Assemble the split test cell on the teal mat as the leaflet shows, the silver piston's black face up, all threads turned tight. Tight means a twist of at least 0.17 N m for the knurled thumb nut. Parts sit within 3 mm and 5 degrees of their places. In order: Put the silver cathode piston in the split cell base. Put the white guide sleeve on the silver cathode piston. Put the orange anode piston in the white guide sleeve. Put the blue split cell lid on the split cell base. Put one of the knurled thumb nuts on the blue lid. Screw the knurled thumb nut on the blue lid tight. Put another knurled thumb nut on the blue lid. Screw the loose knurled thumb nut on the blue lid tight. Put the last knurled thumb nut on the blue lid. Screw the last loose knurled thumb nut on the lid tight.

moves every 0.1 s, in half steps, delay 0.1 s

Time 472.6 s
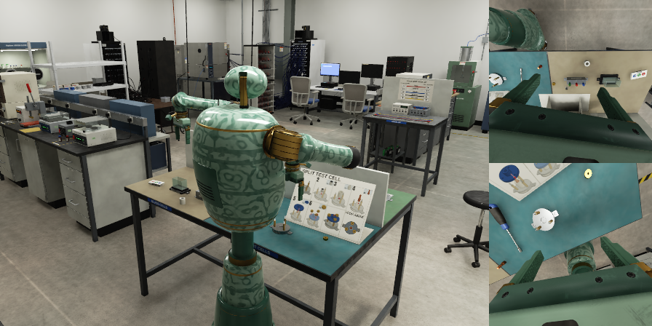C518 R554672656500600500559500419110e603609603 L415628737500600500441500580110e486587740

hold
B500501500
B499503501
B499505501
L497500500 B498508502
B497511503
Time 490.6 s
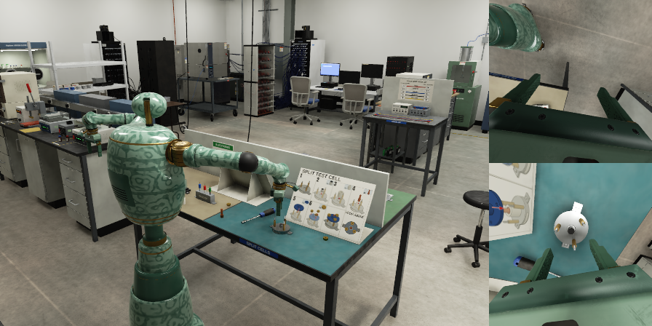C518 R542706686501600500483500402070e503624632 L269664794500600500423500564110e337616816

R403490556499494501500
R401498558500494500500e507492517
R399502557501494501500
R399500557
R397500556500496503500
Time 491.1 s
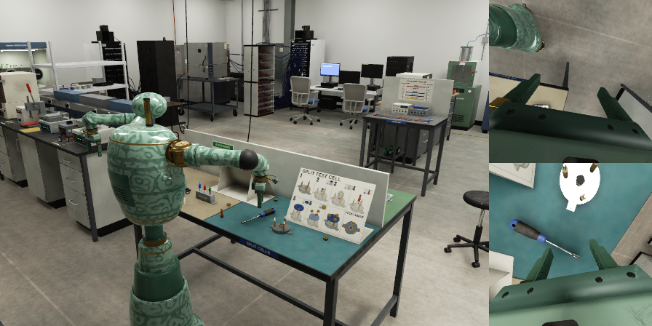C518 R517704700501600500488500401070e503621634 L269664794500600500423500564110e337616816

R399500557500494503500
R400500556501494501500
R399502557501494501500
R400500556501494501500
R400500556500494500500
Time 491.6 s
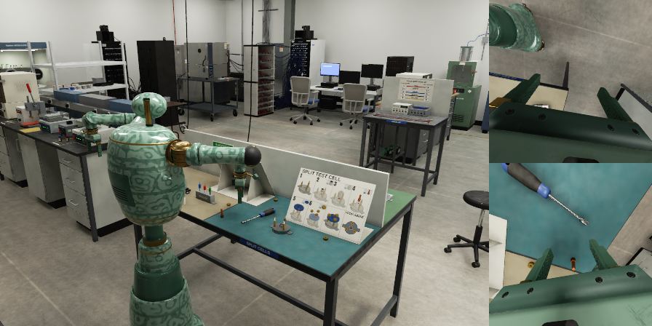C518 R491704715500600499492499400070e507622648 L269664794500600500423500564110e337616816

R399500557e501502598
R400500556501494501500e492506603
R400498556501494501500e485508604
R399500555501494501500
R400500556501494501500
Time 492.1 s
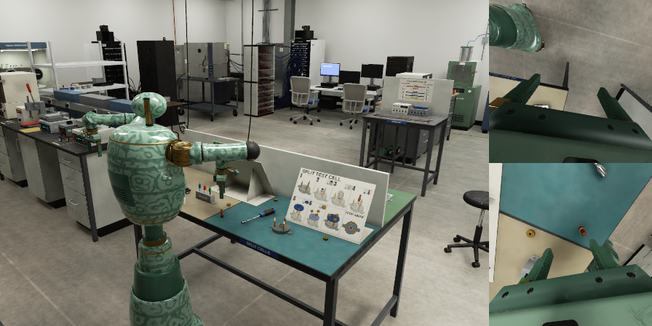C518 R464704730501600499497499400070e506623674 L269664794500600500423500564110e337616816

R402500555
R401500558501496501500
R402500555501494501500
R402500555501494501500
R402498555501494501500
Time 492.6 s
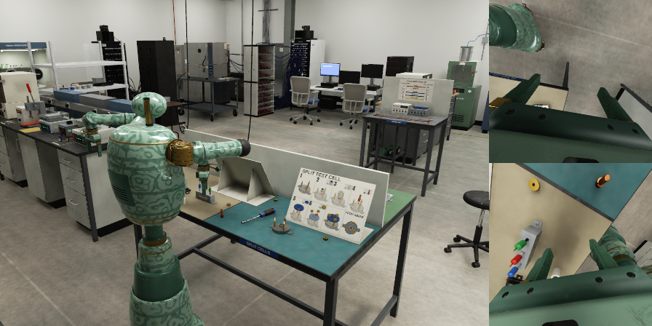C518 R438704745500600499502499400070e495627702 L269664794500600500423500564110e337616816

R400498556501494501500
R401500558500494500500
R400500559
R406506554503496500500
R425530542503496500500
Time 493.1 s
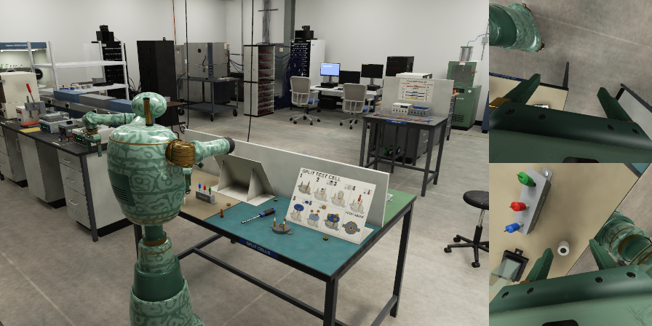C518 R412704760501600498506498400070e475630723 L269664794500600500423500564110e337616816

R450552528501496501500
R476556516
R494550505
R503528500
R503510500
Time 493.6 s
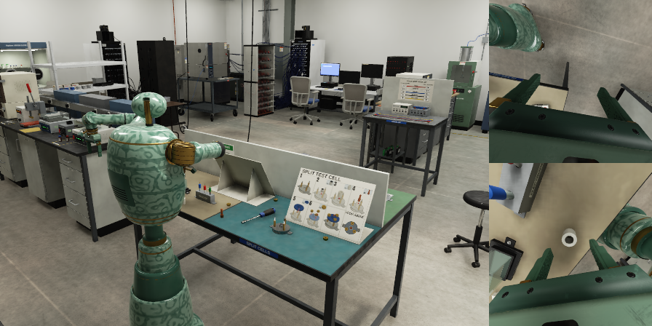C518 R403716765500600499508499400070e461638729 L269664794500600500423500564110e337616816

hold
R501500499
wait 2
R503516500501500499482
R504532502503500500500
R501536501
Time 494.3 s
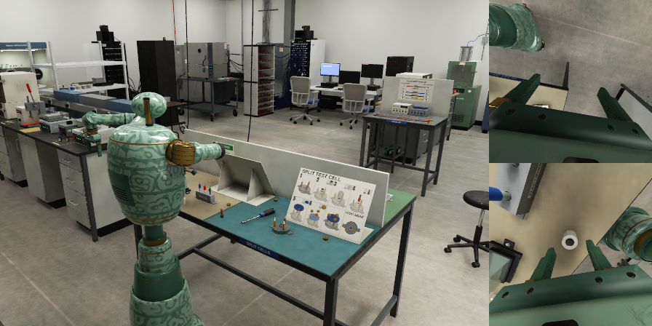C518 R403719765500600500508500400052e461639729 L269664794500600500423500564110e337616816

R500532500e493530495
R500532500
R501528499
R501518499
hold
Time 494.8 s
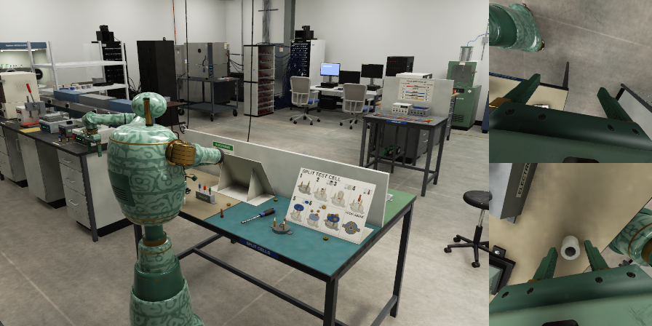C518 R404727765500600500508500400052e460646728 L269664794500600500423500564110e337616816

hold
R499498499500500500473
hold
hold
hold
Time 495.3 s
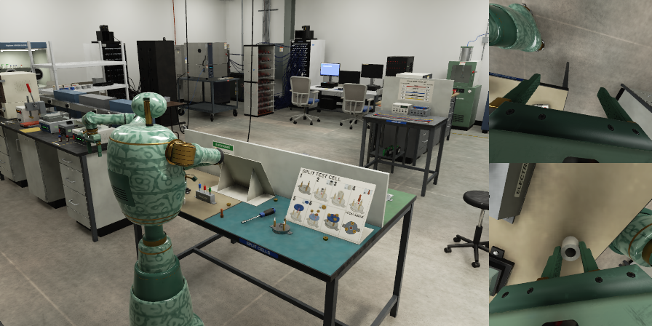C518 R404727765500600500508500400033e460646728 L269664794500600500423500564110e337616816

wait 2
R500474500500500500490
R500448500
R500422500
R501408499
R510398494
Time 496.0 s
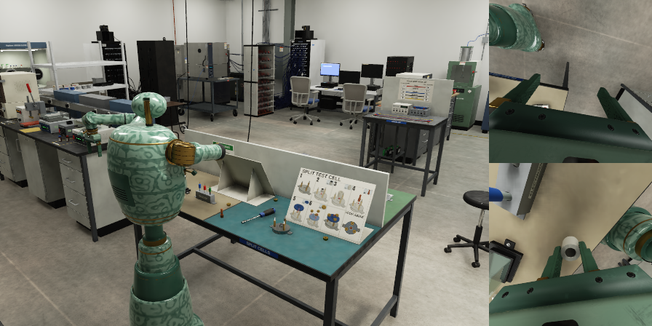C518 R404715765500600501508501400032e462640729 L269664794500600500423500564110e337616816

R522398486
R550416472500502500500
R574446456499504499500e574466456
R590472447497506500500
R597490444497506500500
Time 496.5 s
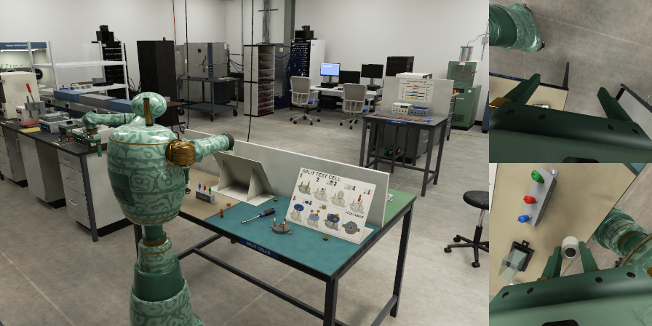C518 R415695759500600501506501400032e474625724 L269664794500600500423500564110e337616816

R599498442499506499500
R599500442499504499500
R598500445500504500500
R601500443497506500500
R601500443497506500500
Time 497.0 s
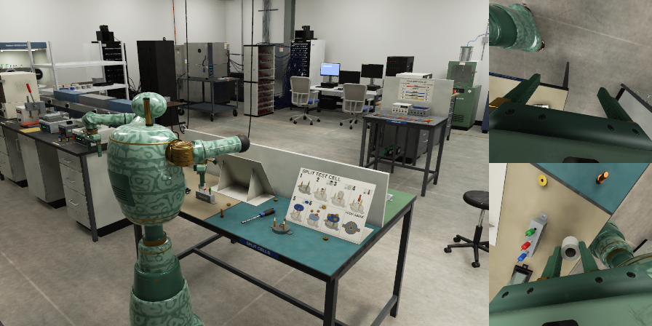C518 R440694744500600501502501400032e495622703 L269664794501600500423500564110e337616816

R600500441499506499500
R599500442499506499500
R600500441499506499500
R600500441
R600500441500504500500
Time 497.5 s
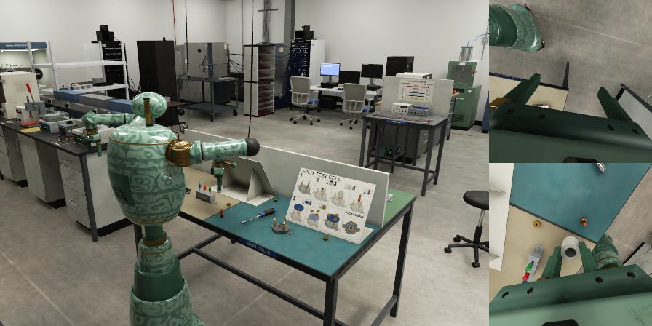C518 R466694729500600501497501400032e506619676 L269664794500600500423500564110e337616816

R599500442500506500500
R599500442499506499500
R599500442499506499500
R601500443499506499500
R599500442
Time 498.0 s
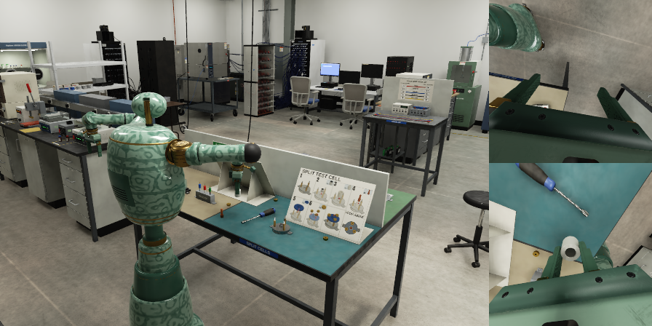C518 R491694715500600501492501400032e507618648 L269664794500600500423500564110e337616816

R599500442499504499500
R599500442499506499500
R600500441499506499500
R599500442499506499500
R600500444499506499500
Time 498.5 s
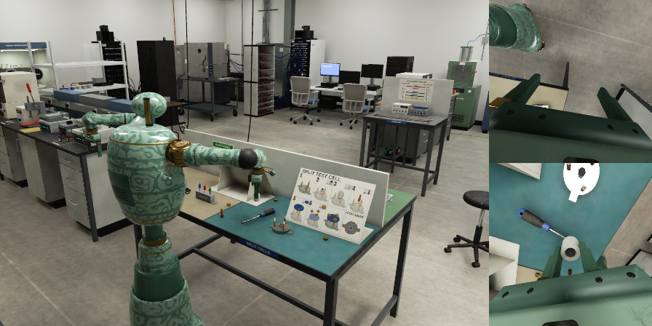C518 R517693700500600501488501401032e503620632 L269664794500600500423500564110e337616816

R598500445499506499500
R596504445
R591526446499504499500
R577550454499504499500
R549572470499504499500
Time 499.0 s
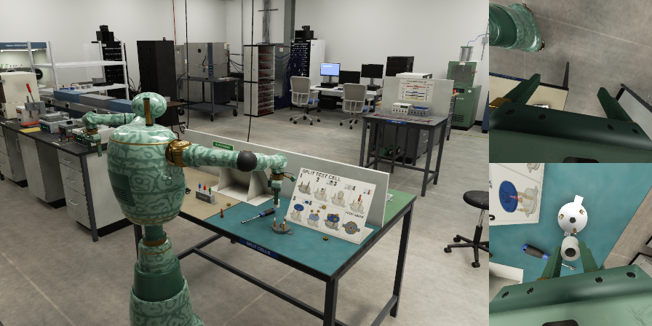C518 R541697687499600501484501401032e501621629 L269664794500600500423500564110e337616816

R522580486
R506570495
R501552499e506510519
R499528499e504502510
hold
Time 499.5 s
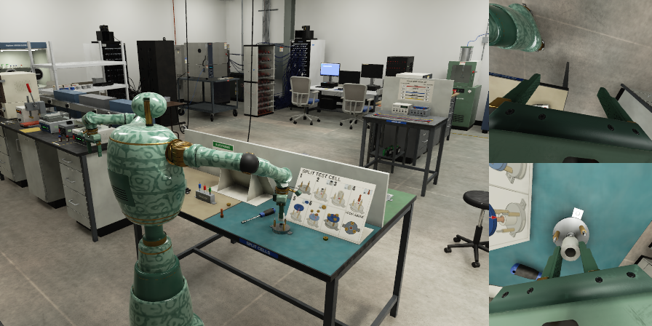C518 R546714684500600500482500402032e504626635 L269664794500600500423500564110e337616816

hold
hold
R501508499
R501516499
R500518497
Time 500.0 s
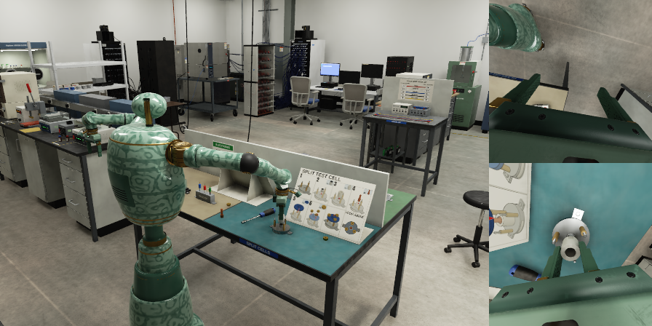C518 R546715684500600500482500402032e504626635 L269664794500600500423500564110e337616816

R500514500
R500512500
R500510500499500499500
R499512499
R499516499
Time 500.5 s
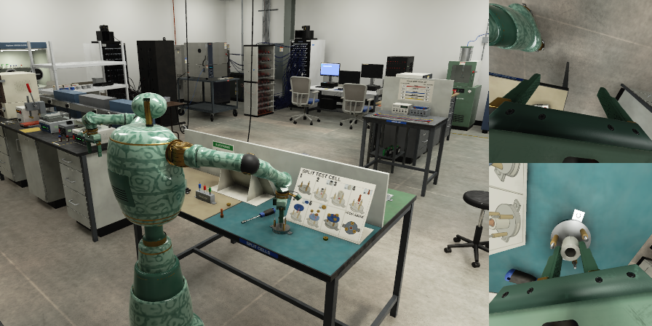C518 R546719684500600500482500402032e504627637 L269664794500600500423500564110e337616816

R500518500
R500518500
hold
hold
R500500500
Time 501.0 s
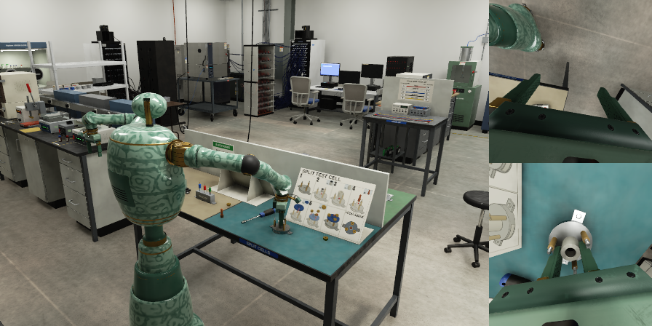C518 R546723684500600500482500402032e505629638 L269664794500600500423500564110e337616816

hold
hold
R500500500500500500510
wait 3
R500490500
R500474500
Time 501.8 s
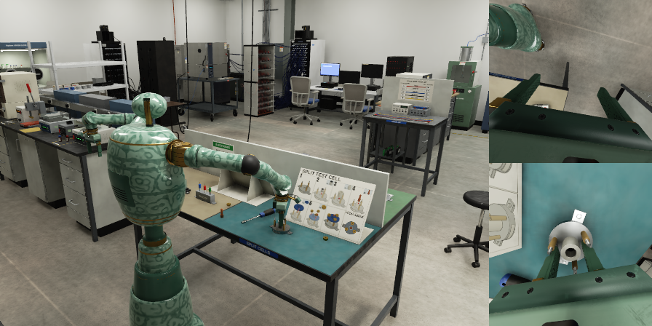C518 R546723684500600500482500402042e505629639 L269664794500600500423500564110e337616816

R500456500
R499446499
R491438502500500500505
R477430510499498501500
R452440521500496503500
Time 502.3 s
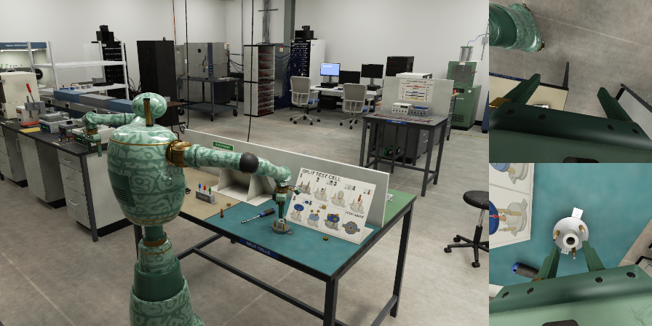C518 R545710684501600500483500402047e503625634 L269664794500600500423500564110e337616816

R426466534500492503500
R410488540500490500500
R405496544500490500500
R402498544500492500500e505492512
R402498544500492503500
